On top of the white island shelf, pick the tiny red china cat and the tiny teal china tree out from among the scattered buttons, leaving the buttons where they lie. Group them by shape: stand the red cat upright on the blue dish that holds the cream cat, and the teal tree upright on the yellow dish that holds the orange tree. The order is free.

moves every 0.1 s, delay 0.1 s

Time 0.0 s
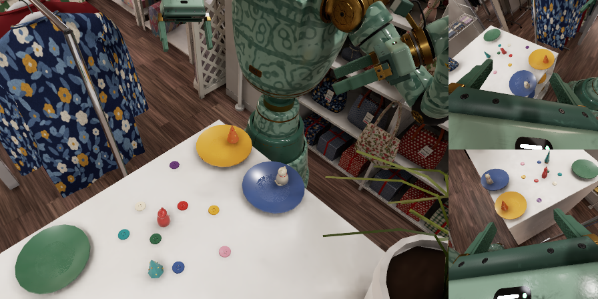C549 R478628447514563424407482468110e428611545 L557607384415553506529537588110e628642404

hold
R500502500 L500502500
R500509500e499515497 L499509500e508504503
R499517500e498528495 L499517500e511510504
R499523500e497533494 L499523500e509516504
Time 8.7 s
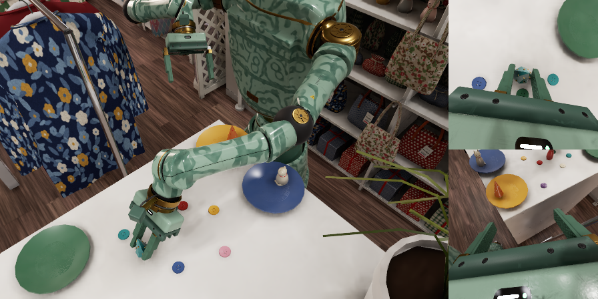C549 R477653447514563424407482468110e424644538 L455676330459581459429500571031e541638386

L509461516500501500500
L516468530501503500500
L523481540501505499500
L526492545501505499500
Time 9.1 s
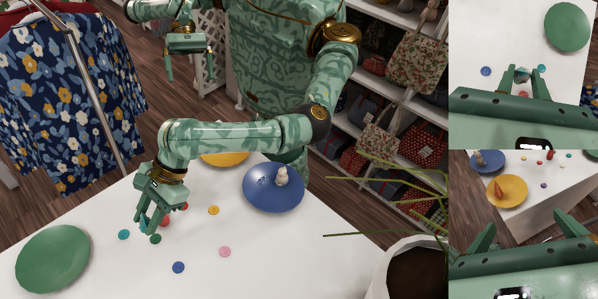C549 R477653447514563424407482468110e424644538 L461663341457581460432500573031e553634380

L527498548501505499500
L527500549501505499500
L527501549501505499500
L527501548501505499500
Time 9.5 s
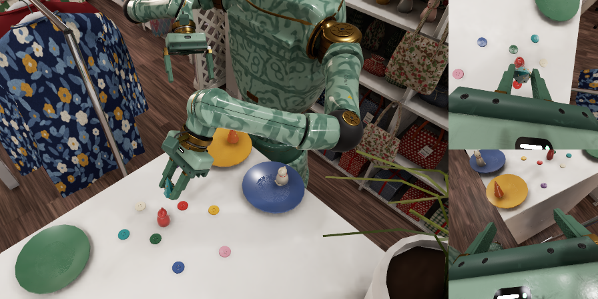C549 R477653447514563424407482468110e424644538 L473662364454581464438500578031e568635377

L526501548501505499500
L526501548501505499500
L526501549501505499500
L527500549501505499500
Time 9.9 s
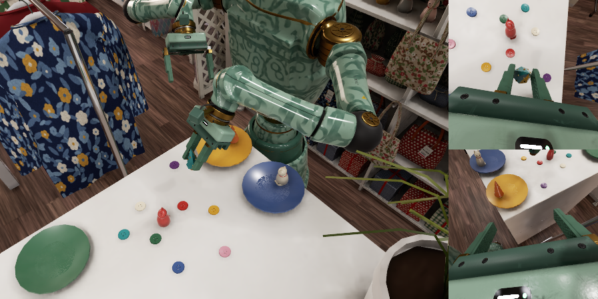C549 R477653447514563424407482468110e424644538 L483662382452581467443500582031e576634376

L526500547500504500500
L525500546500504500500
L521500539501504499500
L515500527501503499500
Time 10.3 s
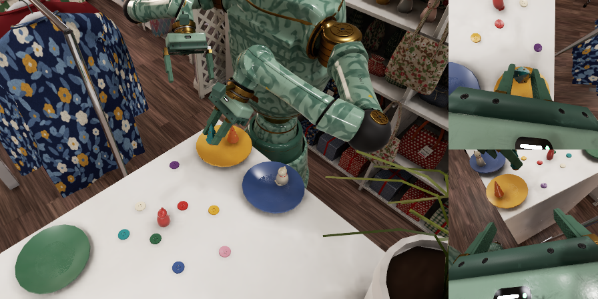C549 R477653447514563424407482468110e424644538 L494662401450581470448500586031e578633376

L508500515
L503500507
hold
hold
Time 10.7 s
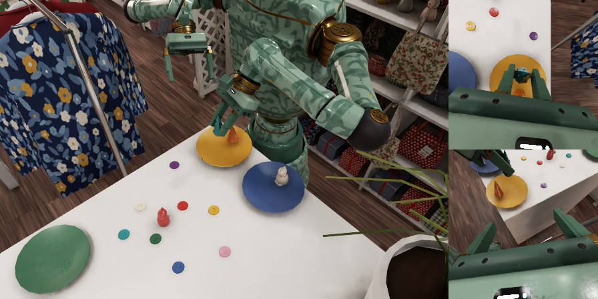C549 R477653447514563424407482468110e424644538 L496662405450581471449500586031e578633376

L500499500
L500503500
L500510500
L500520501
L500531501
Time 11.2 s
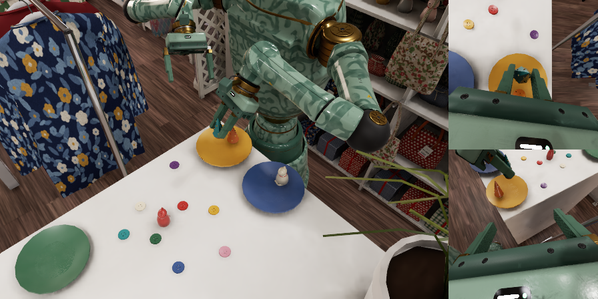C549 R477653447514563424407482468110e424644538 L496666405450581471449500586031e578635376

L500532501
L500524501
L500516501
L500511501
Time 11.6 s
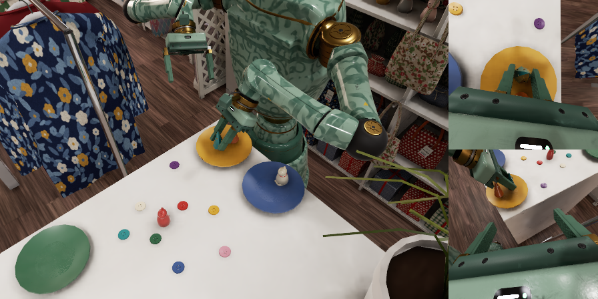C549 R477653447514563424407482468110e424644538 L495678405450581471449500586031e579642376

L500506500
hold
L501503500
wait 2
L500500500500500500500
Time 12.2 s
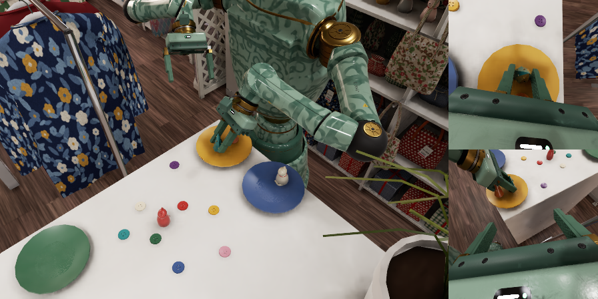C549 R477653447514563424407482468110e424644538 L495679405449581471449499586031e580642376

hold
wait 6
L500500500500500500525
hold
hold
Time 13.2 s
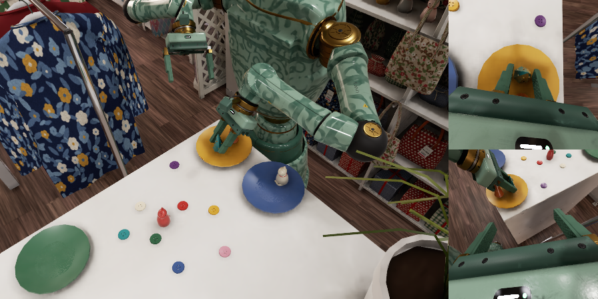C549 R477653447514563424407482468110e424644538 L495679405449581471449499586056e580642376

hold
L501498501
L501493501500500499500
L501485500
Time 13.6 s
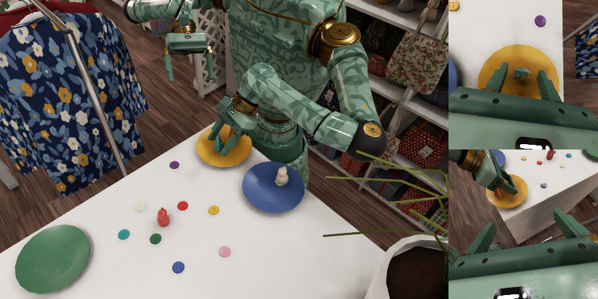C549 R477653447514563424407482468110e424644538 L495678405449581471449500586056e579642376

L499471498
L497461493501500499500
L490462481502498497500
L484471469503496496500
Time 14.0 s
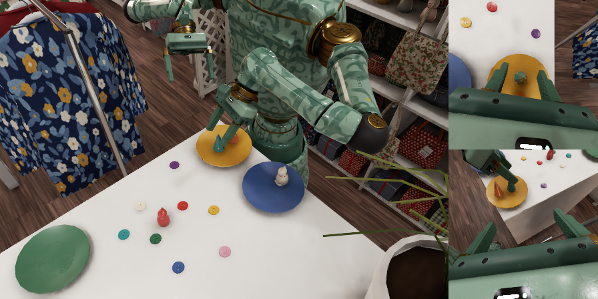C549 R478653447514563424407482468110e424644538 L493664401452583471448500586056e578634376

L480485461503495496500
L478496457503495496500
L477502455503495495500
L476504455503495495500
